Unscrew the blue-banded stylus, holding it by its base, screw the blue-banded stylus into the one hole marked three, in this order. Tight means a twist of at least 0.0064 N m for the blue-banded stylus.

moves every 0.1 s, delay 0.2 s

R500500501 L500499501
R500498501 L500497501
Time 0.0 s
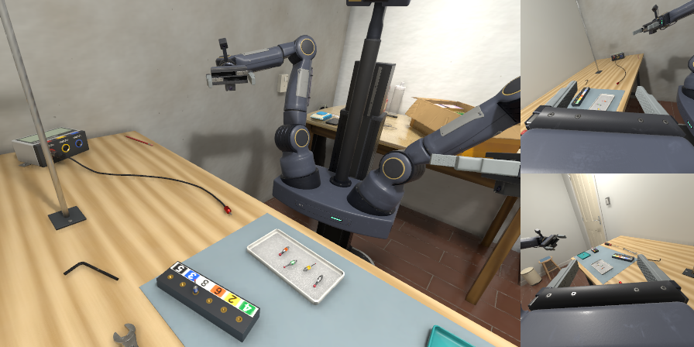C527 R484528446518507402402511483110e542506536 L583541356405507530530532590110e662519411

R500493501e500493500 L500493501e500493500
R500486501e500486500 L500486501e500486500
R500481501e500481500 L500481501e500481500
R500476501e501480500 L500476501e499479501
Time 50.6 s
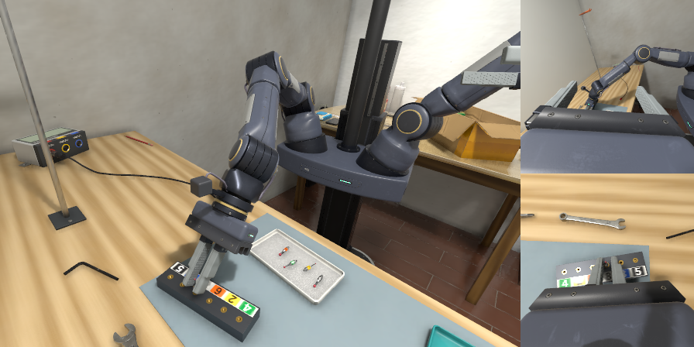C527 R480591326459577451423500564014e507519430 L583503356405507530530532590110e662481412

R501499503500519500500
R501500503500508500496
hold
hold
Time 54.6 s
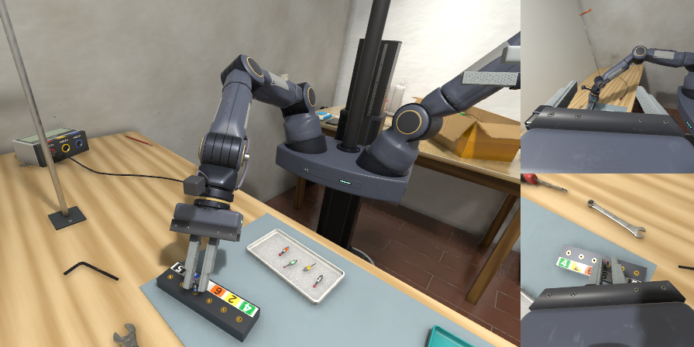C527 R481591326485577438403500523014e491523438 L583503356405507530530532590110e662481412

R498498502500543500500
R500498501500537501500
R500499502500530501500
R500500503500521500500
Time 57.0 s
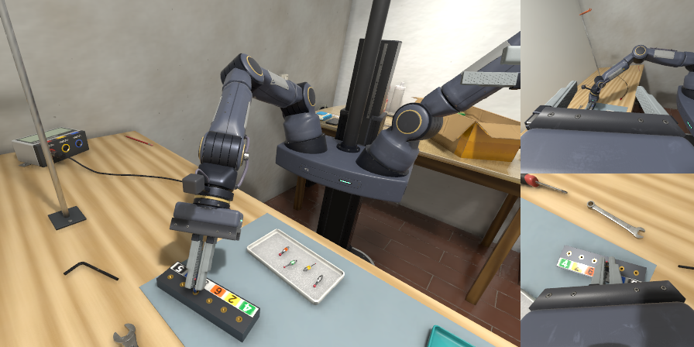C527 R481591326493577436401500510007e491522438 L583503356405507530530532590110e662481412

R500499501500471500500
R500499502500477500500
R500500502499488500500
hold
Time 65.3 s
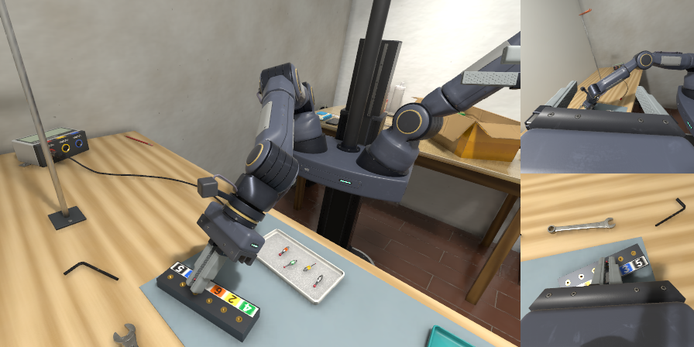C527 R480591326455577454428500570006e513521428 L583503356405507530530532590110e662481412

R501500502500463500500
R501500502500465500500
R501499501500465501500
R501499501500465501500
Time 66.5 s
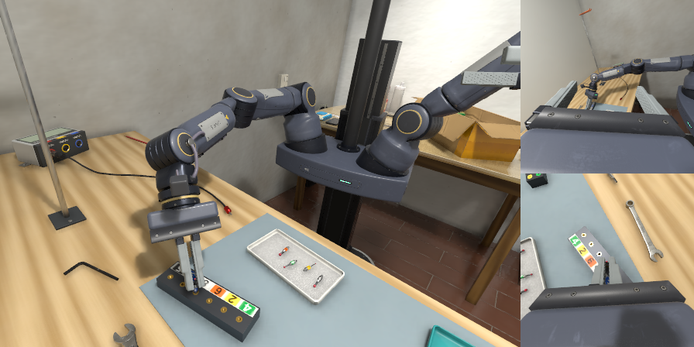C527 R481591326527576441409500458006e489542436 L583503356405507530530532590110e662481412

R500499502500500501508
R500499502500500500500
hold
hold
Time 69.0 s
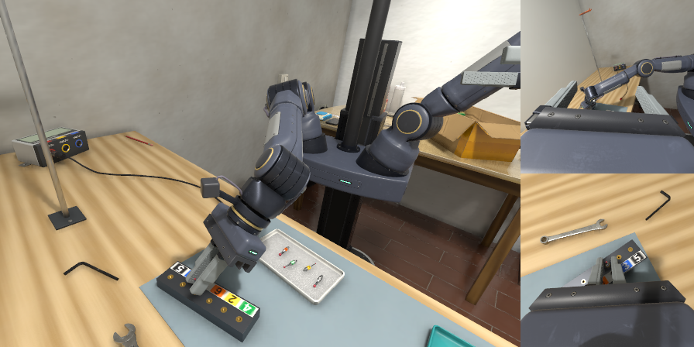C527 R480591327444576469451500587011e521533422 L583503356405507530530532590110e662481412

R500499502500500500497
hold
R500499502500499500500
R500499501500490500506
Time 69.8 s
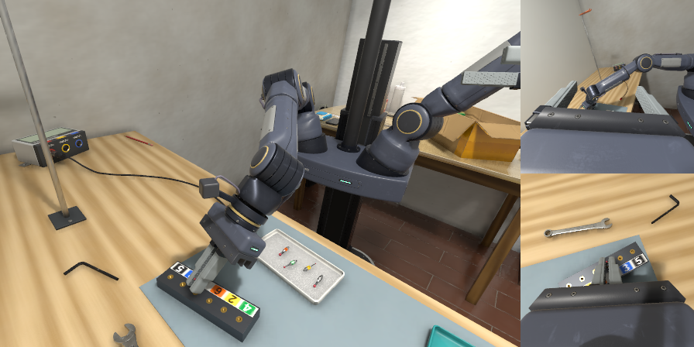C527 R480591326451576458434500575006e513521427 L583503356405507530530532590110e662481412

R501500502501464500500
R501500502501464500500
R501499501500466500500
R501499501500466501500
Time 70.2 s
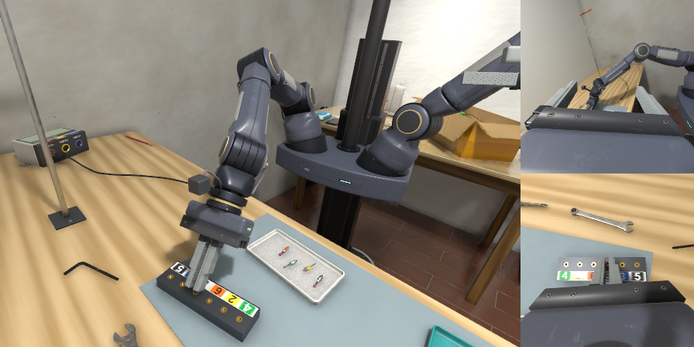C527 R481591326477577440407500537006e499518435 L583503356405507530530532590110e662481412

R501499501499465501500
R500499501499468500500
R500499501499472500500
R500499501499482500500
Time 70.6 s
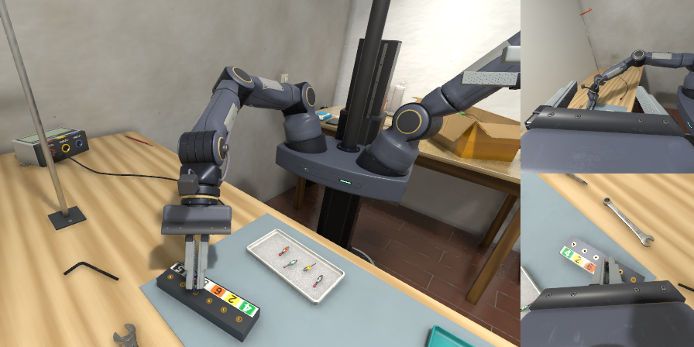C527 R481591326513577437402500479006e485537439 L583503356405507530530532590110e662481412

hold
R500499501500499501500
hold
R500499502500500500510
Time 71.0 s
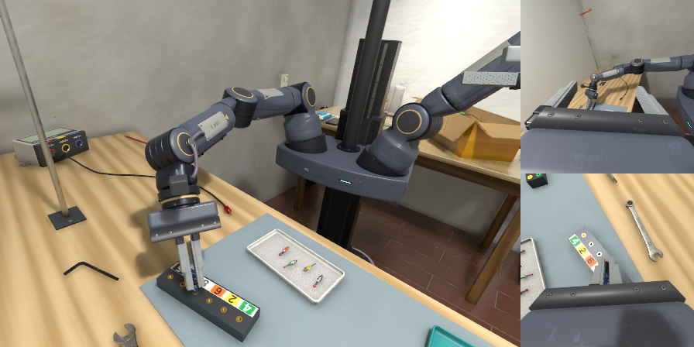C527 R481591326527576441409501458006e489542436 L583503356405507530530532590110e662481412

R500499502500500500508
hold
hold
hold
hold
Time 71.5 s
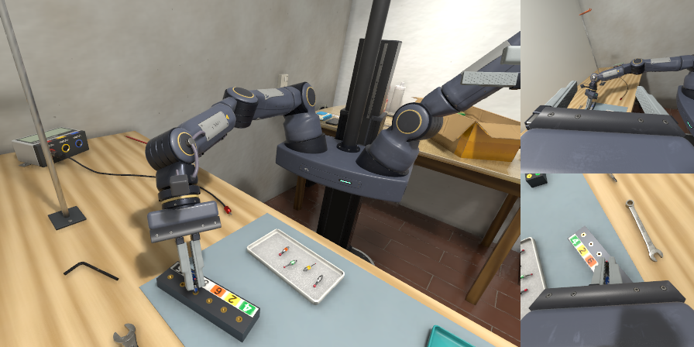C527 R481591326527577442409500458006e489542435 L583503356405507530530532590110e662481412

hold
R499499501500508500500
R499499501500518500500
R499499502500525500500
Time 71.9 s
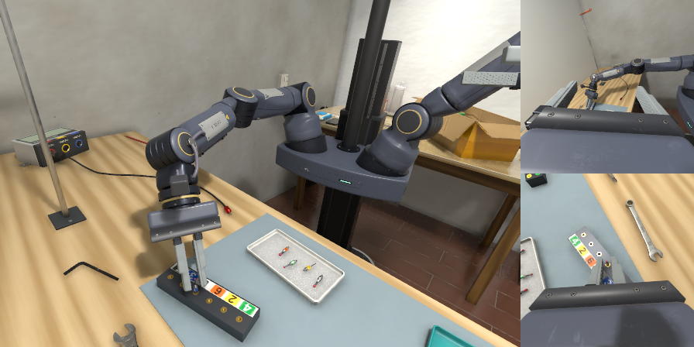C527 R481591326524577441407500462014e488541437 L583503356405507530530532590110e662481412

R500499501500531500500e504463505
R500500501500534500500
R499499502500535500500
R498499502500535500500
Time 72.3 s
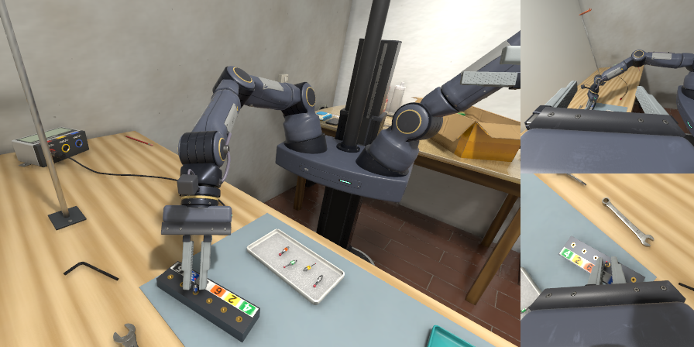C527 R481591326500577436400500500014e486530440 L583503356405507530530532590110e662481412

R498499502500537500500
R498499502500541500500
R499498501499542500500
R500498501499535501500
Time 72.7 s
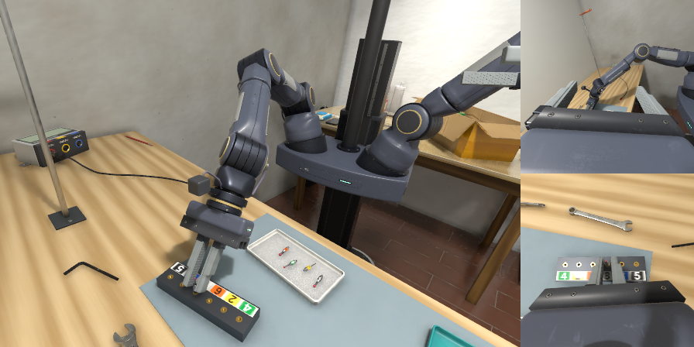C527 R480591326463577448419500559014e508519430 L583503356405507530530532590110e662481412

R500499502500529501500
R500500504500519500500
R501500504500508499496
R499499503500502500500
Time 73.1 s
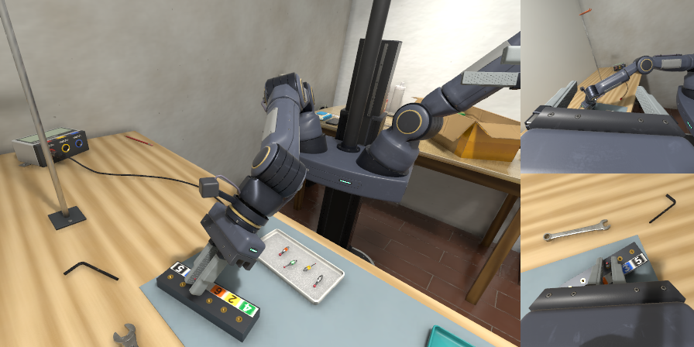C527 R480591326445576467449500586014e519529423 L583503356405507530530532590110e662481412

hold
R500500501500500500497
hold
R500499502500499500497
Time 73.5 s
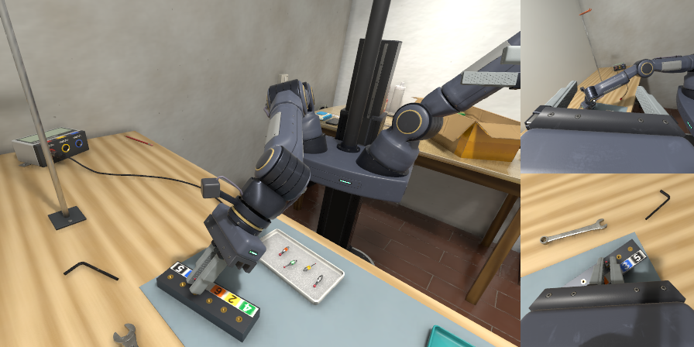C527 R480591326444576469452500588007e521533422 L583503356405507530530532590110e662481412

hold
R500499502500500500500
R500499502500500500506
R500499501500492500500
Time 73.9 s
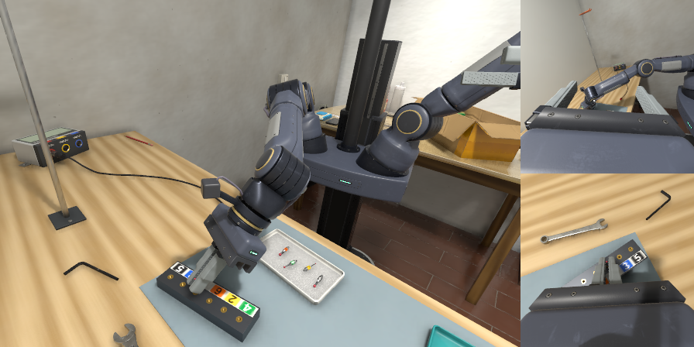C527 R480591326444576469451500587006e521533422 L583503356405507530530532590110e662481412

R500499501500482500500
R500499501500473499500
R500500501500467500500
R500500501500464500500e461484520
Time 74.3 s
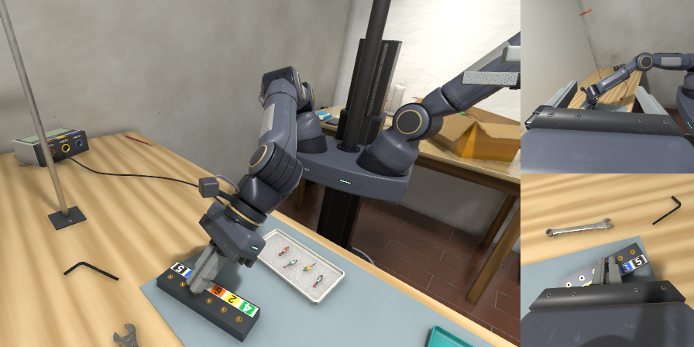C527 R480591326450576459436500577006e517526425 L583503356405507530530532590110e662481412

R501500502501463500500
R501500502501464500500
R501500502500465500500
R501500501500466500500
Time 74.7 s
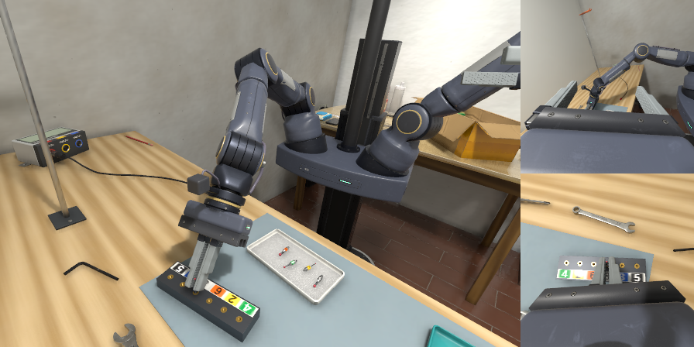C527 R481591326479577439406500533006e500518434 L583503356405507530530532590110e662481412

R501499501500466501500
R501499501499467500500
R500499501499470500500
R500499501499479500500
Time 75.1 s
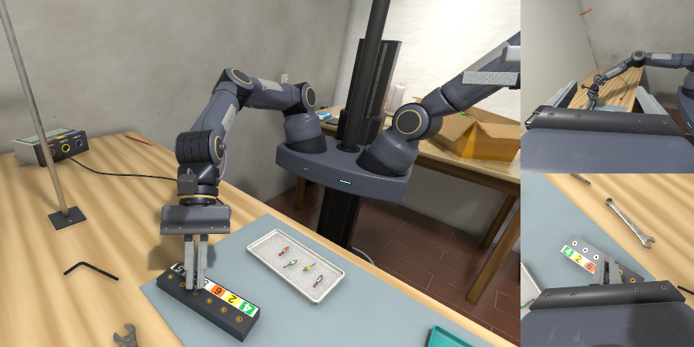C527 R481591326511577437402500482006e485531440 L583503356405507530530532590110e662481412

R500500502499491500500
R500500501500498501500
hold
R500500502
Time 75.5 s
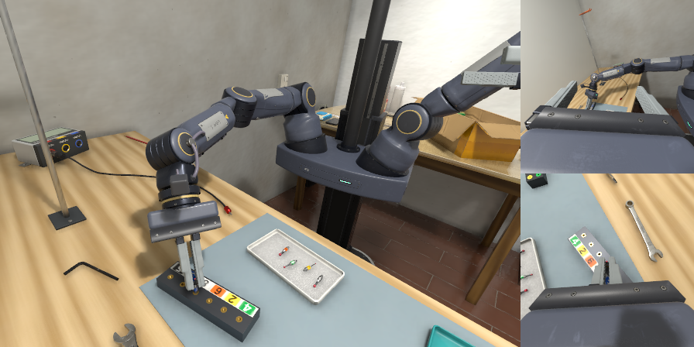C527 R481591326527576441409500458006e489542436 L583503356405507530530532590110e662481412

hold
hold
R500500502500500500510
R500500502500500500508
hold
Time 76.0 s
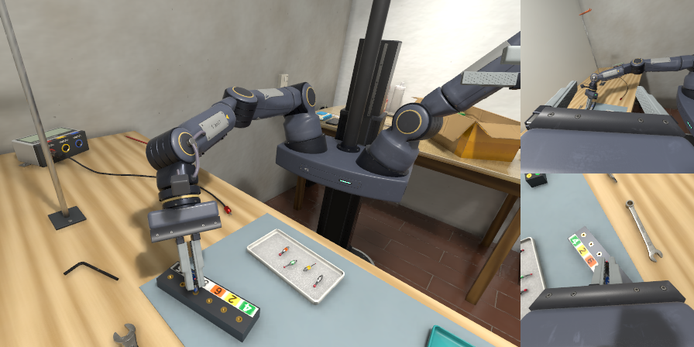C527 R481591326527577441409500458006e489542436 L583503356405507530530532590110e662481412

hold
hold
R500498501
R500498501500506500500
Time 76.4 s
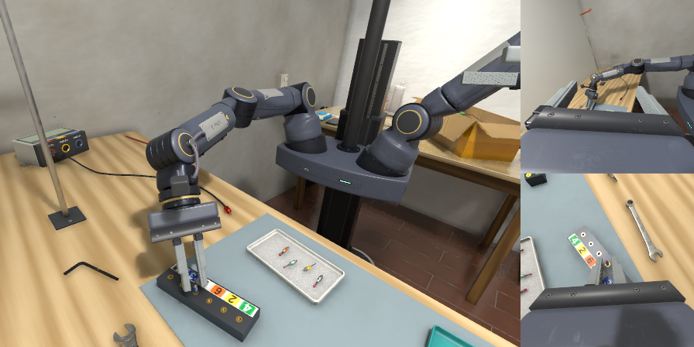C527 R481591326527577442409500458014e489542436 L583503356405507530530532590110e662481412

R500499501500516500500
R498499502500524500500
R499499502500530500500e499466507
R500499501500534500500
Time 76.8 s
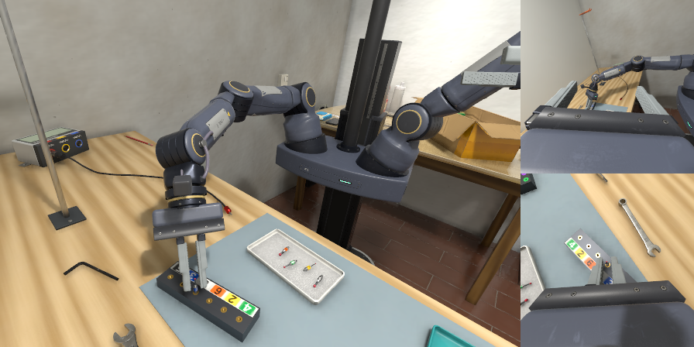C527 R481591326514577438402500478014e485536440 L583503356405507530530532590110e662481412

R500499501499535500500
R498499502499535499500
R498498502500537499500
R498498502500541500500e555496475
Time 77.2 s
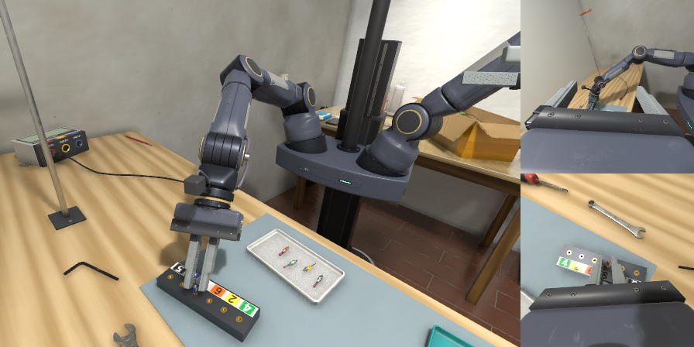C527 R481591326485577437402499522014e491523438 L583503356405507530530532590110e662481412

R498498501500543500500
R499498501500537500500
R500499502500530500500
R501500503500522500500
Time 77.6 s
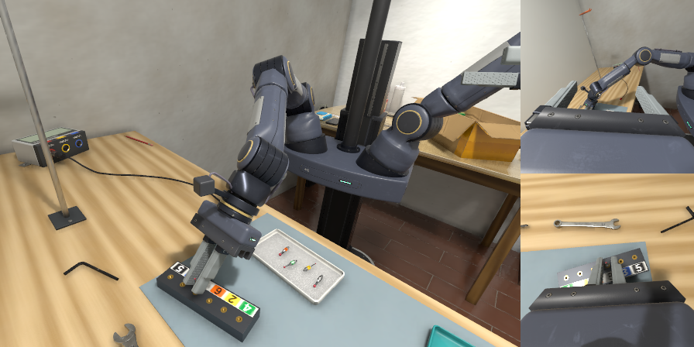C527 R480591326454577456431500573014e511521428 L583503356405507530530532590110e662481412

hold
R500500503500502500496
hold
hold
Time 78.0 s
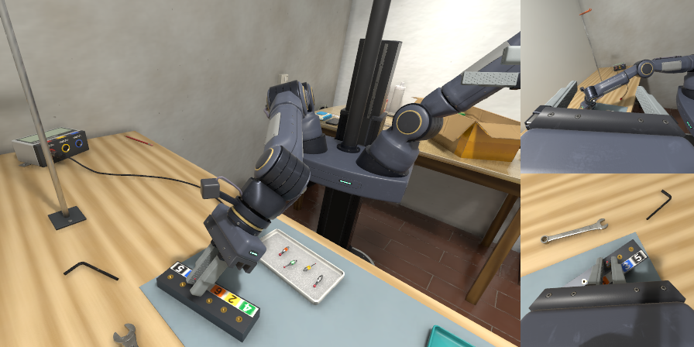C527 R480591326444577469451500587014e521533422 L583503356405507530530532590110e662481412

R500500502500500500497
hold
R500499502500500500497
hold
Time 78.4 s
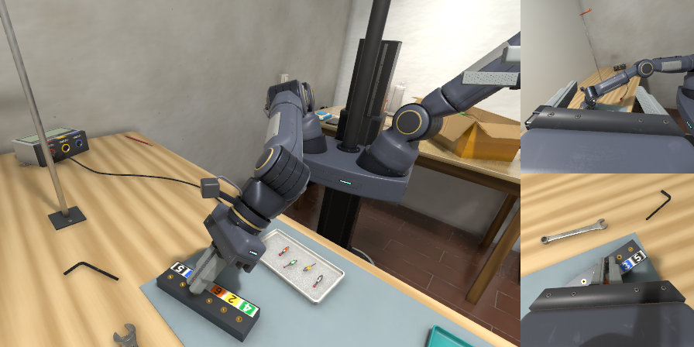C527 R480591326444577469452500587007e521533422 L583503356405507530530532590110e662481412

hold
R500499501500494500506
R500499501500484500500
R500500501500474500500
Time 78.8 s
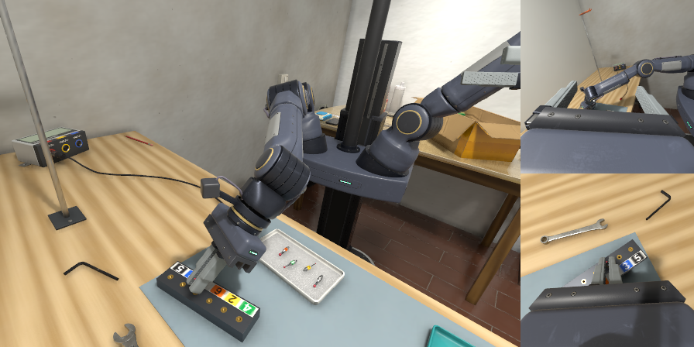C527 R480591326444576468451500587006e521533422 L583503356405507530530532590110e662481412

R500500501500468500500
R501500502500465500500e463481519
R501500502501464500500
R501500502501464500500
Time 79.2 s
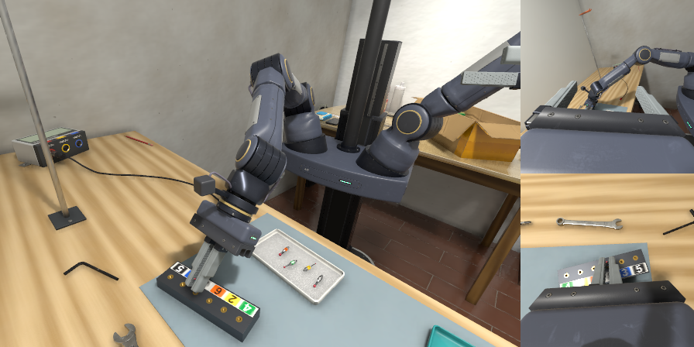C527 R480591326462576448420501560006e510520429 L583503356405507530530532590110e662481412

R501500502500465500500
R501500501500466501500
R501499501500466501500
R501499501500466500500
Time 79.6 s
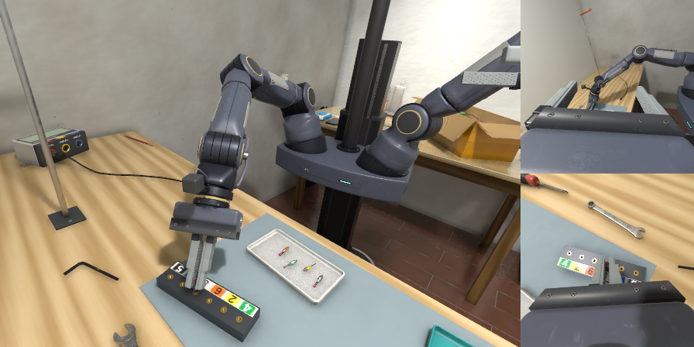C527 R481591326493576436401500511006e491522438 L583503356405507530530532590110e662481412

R500499501499470500500
R500499501499477500500
R500499502499489500500
hold
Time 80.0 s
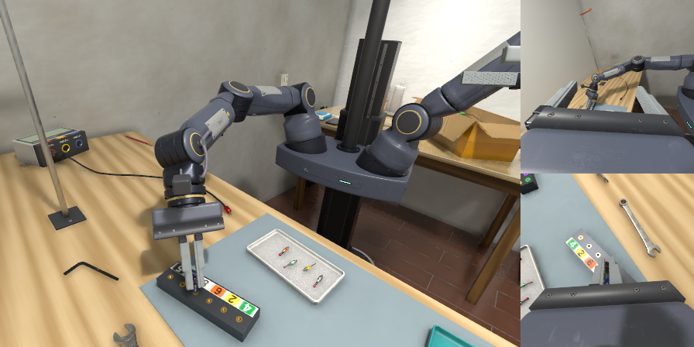C527 R481591326524576440407500463006e486539438 L583503356405507530530532590110e662481412

R500500502500500501500
hold
R500500502500500500510
R500500502500500500508
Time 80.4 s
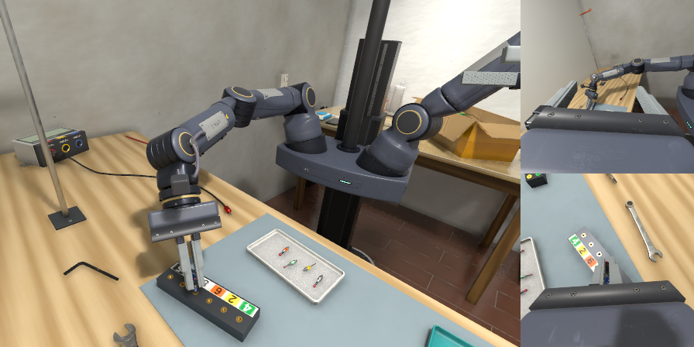C527 R481591326527576441409499458006e489542436 L583503356405507530530532590110e662481412

hold
hold
R499498501500504500500
R499498500500514500500
